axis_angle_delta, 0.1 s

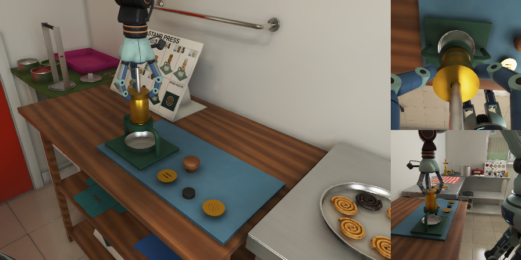R 514 80 1000, -1 1 -100, -65 -76 0, 54, tips 0 -35 146, 31 18 146, -31 17 146. Base. Camera -71 -401 1312, 77 40 -50, 48 -88 4

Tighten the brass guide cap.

position: 0.0 0.0 0.1; rotation: -0.02 0.01 -1.00 23.5; gripper: 4.0; thumb: 0.0 0.9 -0.3; index: -1.1 -0.6 -0.3; middle: 1.1 -0.7 -0.4
base: 0.0 0.0 0.0
